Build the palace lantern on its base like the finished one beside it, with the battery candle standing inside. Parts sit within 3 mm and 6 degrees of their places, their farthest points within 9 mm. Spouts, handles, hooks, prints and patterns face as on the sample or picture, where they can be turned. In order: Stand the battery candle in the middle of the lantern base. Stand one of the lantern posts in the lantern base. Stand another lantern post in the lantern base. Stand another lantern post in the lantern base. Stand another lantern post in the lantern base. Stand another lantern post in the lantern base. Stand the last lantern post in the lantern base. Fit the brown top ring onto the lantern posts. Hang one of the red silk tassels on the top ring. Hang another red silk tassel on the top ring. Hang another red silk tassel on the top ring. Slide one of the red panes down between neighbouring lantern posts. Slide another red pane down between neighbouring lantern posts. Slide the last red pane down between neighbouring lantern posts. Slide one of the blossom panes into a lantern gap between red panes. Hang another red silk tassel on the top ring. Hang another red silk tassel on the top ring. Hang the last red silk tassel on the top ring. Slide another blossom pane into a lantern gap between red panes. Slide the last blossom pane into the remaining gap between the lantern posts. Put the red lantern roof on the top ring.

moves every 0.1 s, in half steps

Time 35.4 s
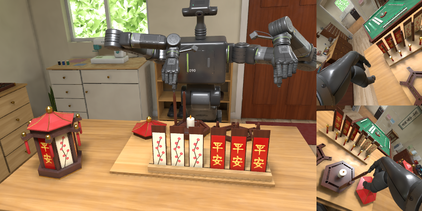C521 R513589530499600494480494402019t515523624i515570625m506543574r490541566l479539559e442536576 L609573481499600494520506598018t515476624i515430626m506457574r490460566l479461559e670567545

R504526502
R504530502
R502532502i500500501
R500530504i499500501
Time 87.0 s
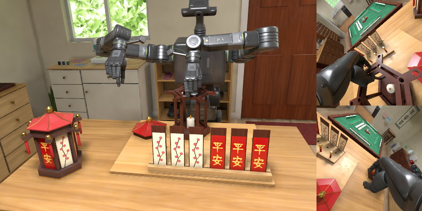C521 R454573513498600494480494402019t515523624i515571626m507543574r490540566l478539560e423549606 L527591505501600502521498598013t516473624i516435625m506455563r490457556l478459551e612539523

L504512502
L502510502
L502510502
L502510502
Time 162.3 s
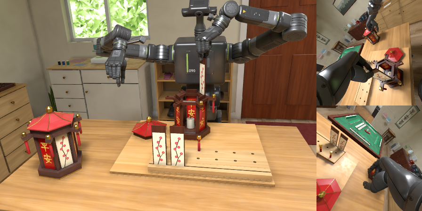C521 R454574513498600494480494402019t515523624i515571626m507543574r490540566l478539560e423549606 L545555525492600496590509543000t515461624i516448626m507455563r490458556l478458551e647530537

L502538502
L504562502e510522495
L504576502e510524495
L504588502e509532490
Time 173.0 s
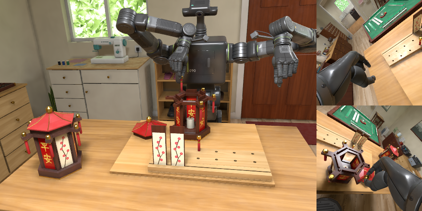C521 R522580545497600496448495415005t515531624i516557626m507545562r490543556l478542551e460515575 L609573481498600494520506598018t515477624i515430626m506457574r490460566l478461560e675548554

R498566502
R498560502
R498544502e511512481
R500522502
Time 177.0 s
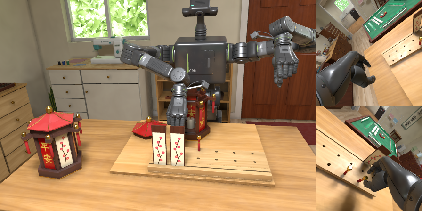C521 R516617472499600494480494402011t515528624i515565626m506544574r490540566l479539560e464551552 L609573481498600494520506598018t515477624i515430626m506457574r490460566l478461560e675548554

R496518502500500500500t500504500i501493500
R498508502t500504500i501493500
Rt500504500i501493500
Rt500501500i500497499
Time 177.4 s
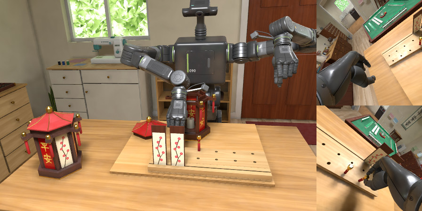C521 R515619472499600494480494402006t515531625i516559627m506544574r490540566l479539560e465552552 L609573481498600494520506598018t515477624i515430626m506457574r490460566l478461560e675548554

Rt500505498i501493497m500500499r500500499l500500499
Rt501510497i502490496m500500497r500500497l501500497
R498494502t501511497
R500476504m500500497r500500497l501501497
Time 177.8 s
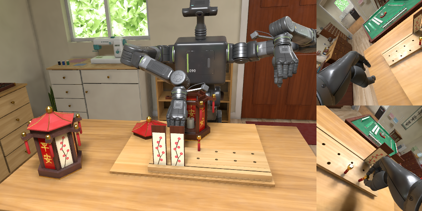C521 R515619472499600494480494402005t515531624i516557625m506544572r490540563l479539557e465552552 L609573481498600494520506598018t515477624i515430626m506457574r490460566l478461560e675548554

R500456504i501490497m500500497r500500497l501501497
R497434510m500500497r500500497
R495420520m500500497r500500497l500500498
R492406536t501507498i501493498m500500497r500501497l500500498
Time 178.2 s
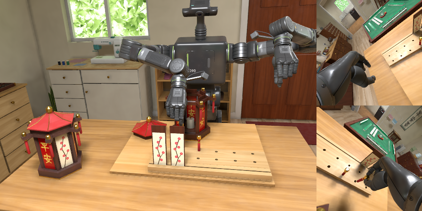C521 R515605474499600494480493402005t515531624i516557626m507544568r490540559l479540554e463546554 L609573481498600494520506598018t515477624i515430626m506457574r490460566l478461560e675548554

R489400548t501505499i501496499m500500497l500501499
R487394555r499502500l500501500e474440541
R487394557t501506498i501495498e478440543
R487394557t501507498i501493498
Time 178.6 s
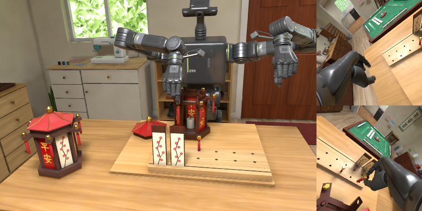C521 R513584485499600493480493402005t515531624i516558626m507544566r490542559l479541553e458534562 L609573481498600494520506598018t515477624i515430626m506457574r490460566l478461560e675548554

R487400559t501508498r500501499
R482420575t500509498i501491497m500500499r500501498l500500499
R479448595t500510498i501490497m500501498l500501498
R476472609t501510497r500501498
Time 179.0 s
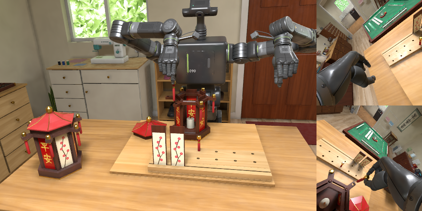C521 R510570501499600493480493402005t515531624i516558626m507545564r490543557l478541552e451527573 L609573481498600494520506598018t515477624i515430626m506457574r490460566l478461560e675548554

R476488615m500501498
R476498611i502490496e453494564
R479504601e461496560
R484514573
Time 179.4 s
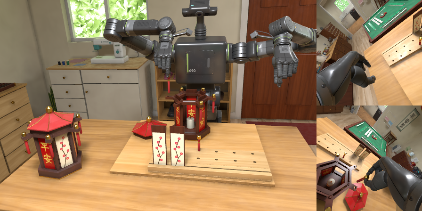C521 R505570522499600493480493402005t515531624i516557625m507545563r490543556l478542551e441525586 L609573481498600494520506598018t515477624i515430626m506457574r490460566l478461560e675548554

R490526542
R495520516
Rt501507498i501493498
Rt500504499i500496499m500499501r500499501l501499501
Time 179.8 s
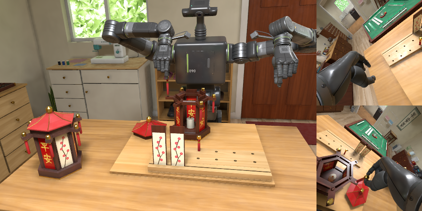C521 R505573525499600494480494402006t515531624i516558626m507545563r490543556l478542551e439527589 L609573481498600494520506598018t515477624i515430626m506457574r490460566l478461560e675548554

R500498502m500499503r500499502l501499502
Rt501504499m500499503r500499502
R498500502500500502500m500499503r500499502
R498504500
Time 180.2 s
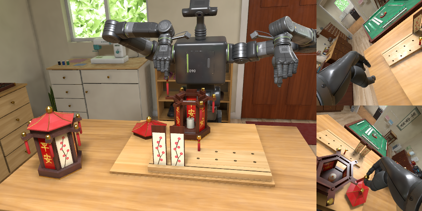C521 R505573525498600494480494402005t516531624i516558626m507544567r490541559l479541553e439527588 L609573481498600494520506598018t515477624i515430626m506457574r490460566l478461560e675548554

R498508500
R500510502
R498510502
R498510502t500505499m500500501r500500501l500499501
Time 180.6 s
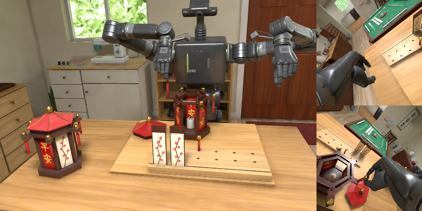C521 R505575525498600494480494402005t516531624i516558626m507544567r490541559l479541553e439528588 L609573481498600494520506598018t515477624i515430626m506457574r490460566l478461560e675548554

R498506502
hold
hold
R500518502
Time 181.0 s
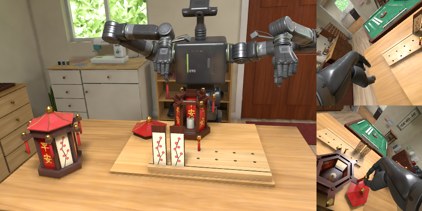C521 R505576525498600494480493402005t516531624i516558626m507544568r490541560l478540554e439528587 L609573481498600494520506598018t515477624i515430626m506457574r490460566l478461560e675548554

R500542502
R498564502
R498568502
R498560502
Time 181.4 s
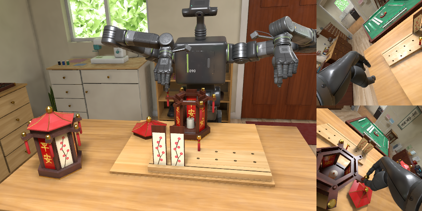C521 R505589525498600494480494402005t516531624i516558626m507544568r490541560l478540554e438533585 L609573481498600494520506598018t515477624i515430626m506457574r490460566l478461560e675548554

R500544502
R500522504e500502496
hold
R498496502500500500500
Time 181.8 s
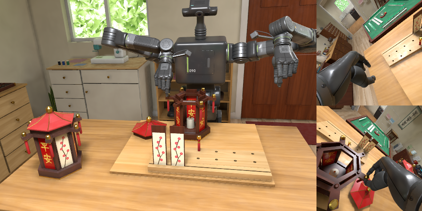C521 R505593525498600494480493402005t516531624i516558626m507544568r490541560l478540554e438535583 L609573481498600494520506598018t515477624i515430626m506457574r490460566l478461560e675548554

R498498502
hold
Rt500503499i501496499
R500500502t500501500i500499500
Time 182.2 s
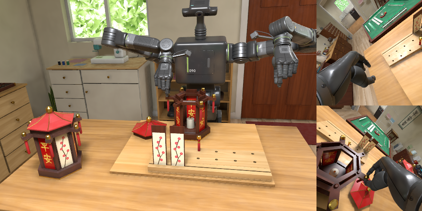C521 R504593525498600494480494402005t516531624i516558626m507544568r490541560l478540554e438535583 L609573481498600494520506598018t515477624i515430626m506457574r490460566l478461560e675548554

Rt500499500i500501500
Rt500499500i500501500
Rt500498500i500502500
R498496502t500497500i499503500
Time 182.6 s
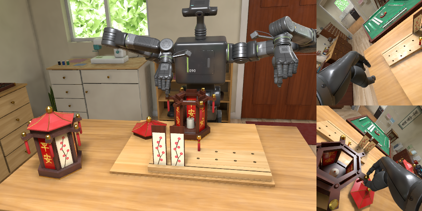C521 R505594525498600494480494402008t515529624i516560626m507544568r490541560l478540554e438535583 L609573481498600494520506598018t515477624i515430626m506457574r490460566l478461560e675548554

R498490502t500494500i499507500m500500501r500500501l500500501
R498474502t500494500i499509499m500500502r500500502l500500502
R502458498t500497500m500499503r500499504l500499504
R513452475i500504500m500499503l501499503
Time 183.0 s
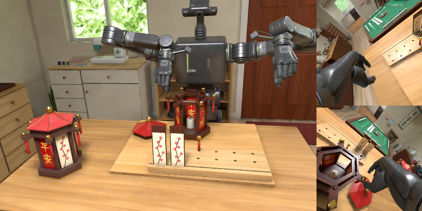C521 R505588524498600494480494402018t515524624i515569625m507543571r490540563l478539558e438533584 L609573481498600494520506598018t515477624i515430626m506457574r490460566l478461560e675548554

R527458447m499500502
R538478422m499500502r500500502l500500501
R545494408m500500502
R549502402m500501502l500500501
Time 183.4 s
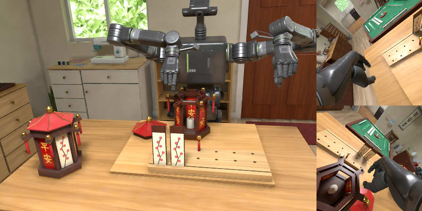C521 R513584508498600495480494402018t515524624i515570626m506543573r490540566l478539559e447530574 L609573481498600494520506598018t515477624i515430626m506457574r490460566l478461560e675548554

R549504402e567500437
R547510406498500498500
R545518408
R541536414
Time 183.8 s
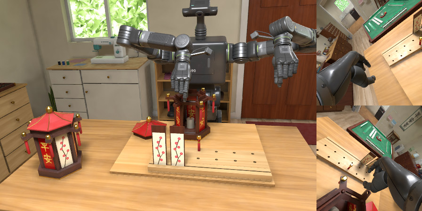C521 R523587488498600495480495402018t515524624i515570626m506544574r490540566l479539559e461532561 L609573481498600494520506598018t515477624i515430626m506457574r490460566l478461560e675548554

R538554418
R536568424 L498498502
R534574430
R527578445
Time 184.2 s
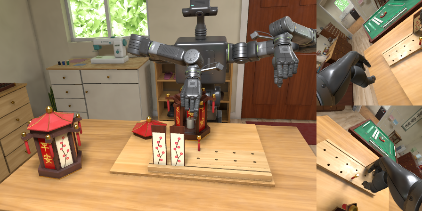C521 R530601473498600495480495402018t515524624i515570626m506544574r490540566l479539559e474541551 L609573481498600494520506598018t515477624i515430626m506457574r490460566l478461560e675548554

R518580461
R507568480
R502548494
R498522500
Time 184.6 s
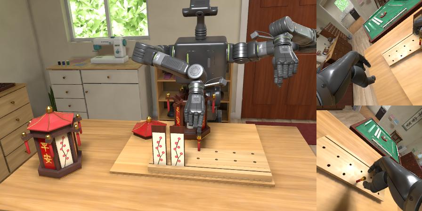C521 R532614468498600495480494402018t515524624i515570626m506544574r490540566l479539559e479550547 L609573481498600494520506598018t515477624i515430626m506457574r490460566l478461560e675548554

hold
hold
hold
R498508502t500505500i500494500
R496518502498500500500
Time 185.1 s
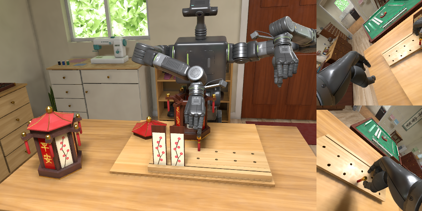C521 R532615468498600494480494402015t515526624i515567626m506544574r490540566l479539559e479551547 L609573481498600494520506598018t515477624i515430626m506457574r490460566l478461560e675548554

R496524504i500493500
R498518504t499504500i500493500
R498510502t500504500i501493500
Rt500504500i501493500
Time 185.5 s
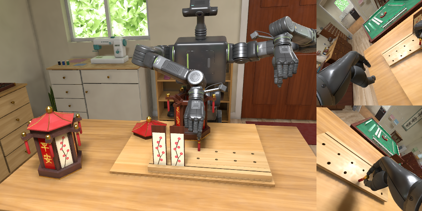C521 R532619468498600493480493402006t515531624i516560626m506544574r490540566l479539559e479553546 L609573481498600494520506598018t515477624i515430626m506457574r490460566l478461560e675548554

Rt500502500i501495500
Rt500504499i500494498
Rt501509497i501491496m500500497r500500497l501501498
R498496502t501511497i502490496
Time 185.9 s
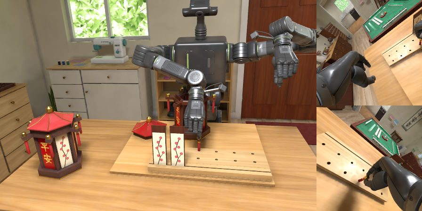C521 R532619468498600494480493402005t515531624i516557626m506544572r490540564l479539558e479553546 L609573481498600494520506598018t515477624i515430626m506457574r490460566l478461560e675548554

R500478504t501512497i502489497m500500497r500500497l501500497
R500458504i502489497m500500497r500500497l500500498
R496438508m500500497l500500498
R491428516m500500497r500500497l500500498
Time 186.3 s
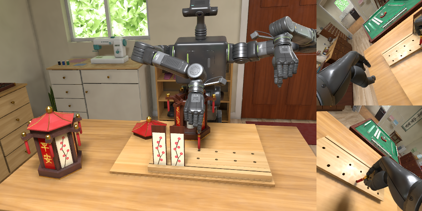C521 R532610469498600493480493402004t515532624i516558626m506544569r490540561l479539555e478549547 L609573481498600494520506598018t515477624i515430626m506457574r490460566l478461560e675548554

R482414529
R476408541t501510497m500500497r500500497l500501498
R471402547
R471404549m500500497r500501498l500501498
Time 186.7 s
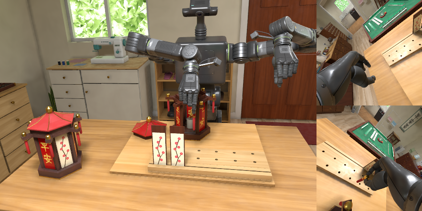C521 R527592477499600493480493402005t515531624i516557626m506544566r491540558l479540553e471539553 L609573481498600494520506598018t515477624i515430626m506457574r490460566l478461560e675548554

R471402551e468444540
R469406550t501511497m500501498r499501499l500501498
R465412558
R460424566
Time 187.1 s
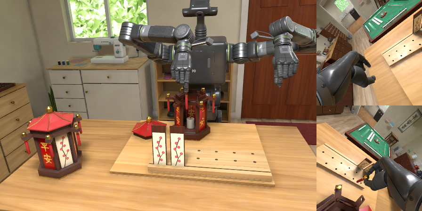C521 R521574487498600493480493402005t515531624i516557626m506545563r490541557l478541551e464529562 L609573481498600494520506598018t515477624i515430626m506457574r490460566l478461560e675548554

R454452576m500500499r500501499
R452482576
R465510556
R482520531
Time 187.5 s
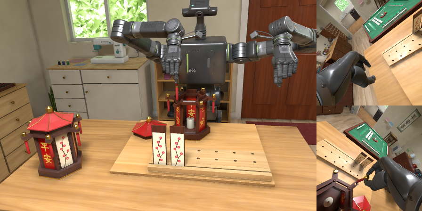C521 R513571500499600493480493402005t515531624i516557626m506545563r490542556l478541551e453526572 L609573481498600494521506598018t515477624i515430626m506457574r490460566l478461560e675548554

R493518512502500502500
hold
hold
hold
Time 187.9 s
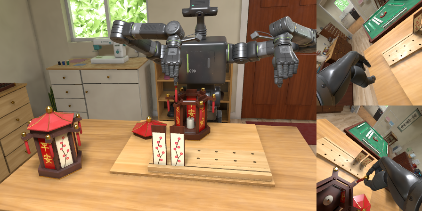C521 R513573501498600494480493402005t515531624i516557626m506545563r490542556l478541551e452527572 L609573481498600494520506598018t515477624i515430626m506457574r490460566l478461560e675548554

R498502502
R498504502
R498508500
R498510502
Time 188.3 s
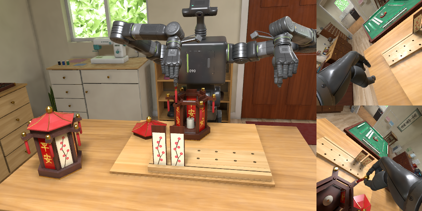C521 R513574500498600494480493402005t515531624i516557626m506545563r490542556l478541551e452528572 L609573481498600494520506598018t515477624i515430626m506457574r490460566l478461560e675548554

R498512502
R498510504
R498506502498500500500
R498500502t502511497r500501500
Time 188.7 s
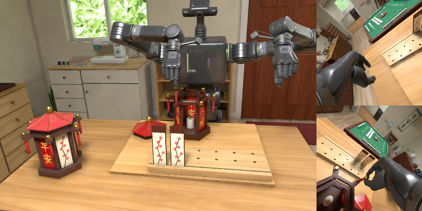C521 R513576500498600493480493402005t515531624i516557626m506545563r490542556l478541551e451529571 L609573481498600494520506598018t515477624i515430626m506457574r490460566l478461560e675548554

hold
hold
R498518504
R498542504
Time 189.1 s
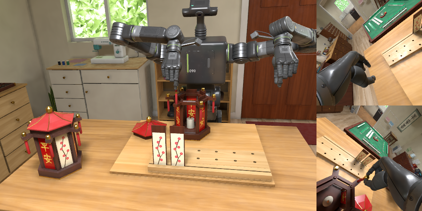C521 R513579501497600493480493402005t516531624i516557626m506545563r490543556l478541551e451529571 L609573481498600494520506598018t515477624i515430626m506457574r490460566l478461560e675548554

R498564502
R498568502e499524486
R498560502e499518490
R500542504
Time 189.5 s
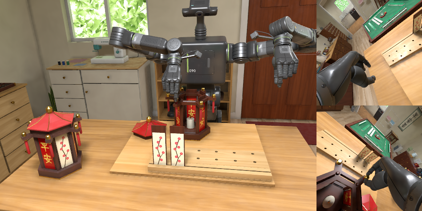C521 R513592500498600493480493402005t516531624i516557626m506545563r490543556l478541551e450534569 L609573481498600494520506598018t515477624i515430626m506457574r490460566l478461560e675548554

R500522504
hold
R498500502
hold
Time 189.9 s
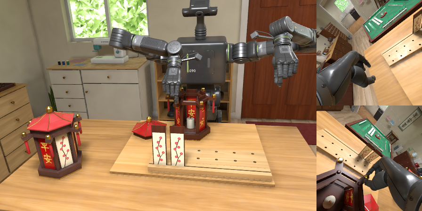C521 R513593501498600493480493402005t516531624i516557626m506545563r490543556l478541551e450535568 L609573481498600494520506598018t515477624i515430626m506457574r490460566l478461560e675548554

Rt501508498i501492497
Rt500503499i500497499
R498502502t500499500i500501500
Ri500501500
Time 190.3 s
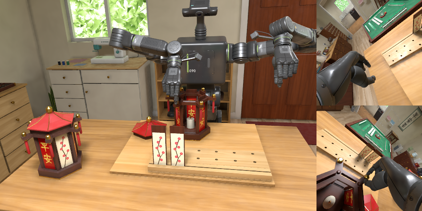C521 R513593500498600493480493402007t516531624i516559626m506545563r490543556l478541551e450535568 L609573481498600494520506598018t515477624i515430626m506457574r490460566l478461560e675548554

Rt500498500i500501500
R498500504t500497500i500502500
R498494504t500493500i499506499m500500502r500499501l500499501
R498476504t499491501i499508499r500498504l501498503
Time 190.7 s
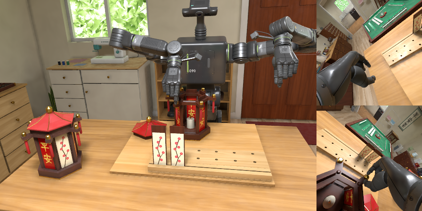C521 R513593500498600493480493402013t516527624i516563626m506545564r490542557l478541551e450535568 L609573481498600494520506598018t515477624i515430626m506457574r490460566l478461560e675548554

R496456498i499505499m500499507l501498505
R487452473500502500500t499500500m500497506r500499507
R477462443498506500500t500504500m500499506
R468484418498508498500i500499500m500500505r500500504l500500502
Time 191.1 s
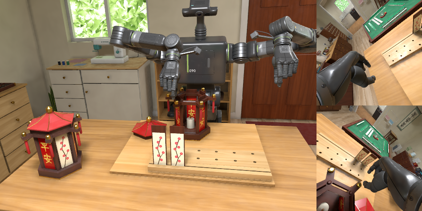C521 R510585493497600493477492403015t515525625i515567625m506543571r490540564l479539556e452533568 L609573481498600494520506598018t515477624i515430626m506457574r490460566l478461560e675548554

R463502404498508500500t500503500m500501504r500500502
R459510398498508500500l500500502
R459510398498508500500r500500501
R459510400496508500500l500500502
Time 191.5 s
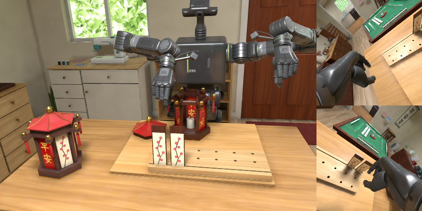C521 R502587472498600493472493404013t515527625i515567625m506543574r490540566l478539558e457538561 L609573481498600494520506598018t515477624i515430626m506457574r490460566l478461560e675548554

R459510400496508500500
R461510402496508500500
R467510410496508500500
R477516439
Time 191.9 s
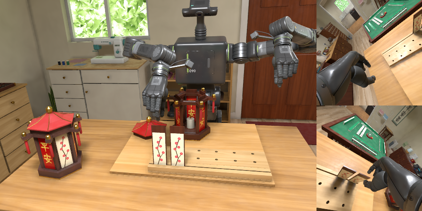C521 R495590452497600492467492406013t515527625i515567625m506543574r490540566l478539559e468544552 L609573481498600494520506598018t515477624i515430626m506457574r490460566l478461560e675548554

R486520465
R493514488
R496504498
hold
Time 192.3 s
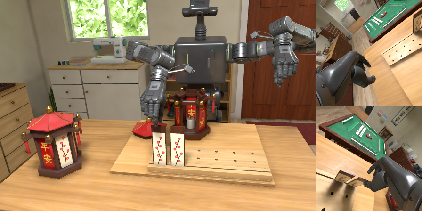C521 R493592449497600491467491406013t515527625i515567625m506543574r490540566l478539559e471547550 L609573481498600494520506598018t515477624i515430626m506457574r490460566l478461560e675548554

hold
R498510508500502500500t500503500i500498500
R497520512t500505500i500496500
R495524510t500505500i500496500
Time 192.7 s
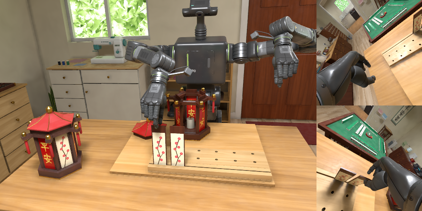C521 R493595450497600491466491406008t515531625i515564625m506543574r490540566l478539559e470548550 L609573481498600494520506598018t515477624i515430626m506457574r490460566l478461560e675548554

R498518506t500505500i500495500
R498510504t500505500i501495500
Rt500505500i501495500
Rt500505500i501495500
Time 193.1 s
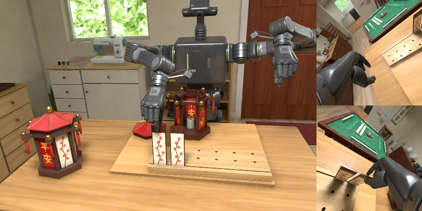C521 R493597450497600491466491406000t515537625i516558625m506543574r490540566l478539559e469549550 L609573481498600494520506598018t515477624i515430626m506457574r490460566l478461560e675548554

Rt499505500i500495500
Rt499505500i500495500
Rt500502500i500497500
R498498498t501506498i501495498r500500499
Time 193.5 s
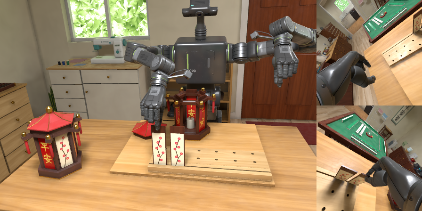C521 R493597450497600491466491406000t515539625i516555626m506543574r490540566l478539559e469549550 L609573481498600494520506598018t515477624i515430626m506457574r490460566l478461560e675548554

R496494494t502511496i502490496m500500497r500500497l501500497
R498478494t501514494i502487494
R498458496t501513495m500500497r500500497
R502438506500496502500t501513495i502487495m500500497r500500497l501501498
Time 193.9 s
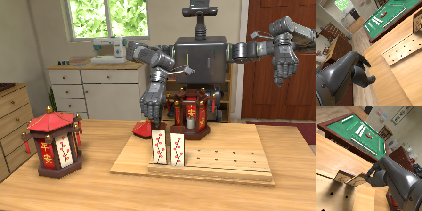C521 R493592449497600491466491406000t515541624i516555625m506544571r490540562l479539557e471548550 L609573481498600494520506598018t515477624i515430626m506457574r490460566l478461560e675548554

R503426518500492502500m500500497l501501498
R512420543500484500500m500500497r500500497l500500498
R517424565500478500500m500500497l500500498e452450542
R520426581500472500500t502513495m500500497r500500497l500500498
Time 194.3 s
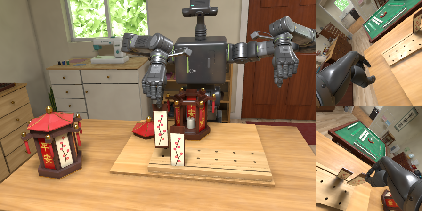C521 R496577458497600491478490403000t515541624i516555625m507544567r491540559l479540554e466540555 L609573481498600494520506598018t515477624i515430626m506457574r490460566l478461560e675548554

R522426583500472500500
R524426583500470498500m500500497r499501498l500501498
R526426583502470498500
R524428583502470500500
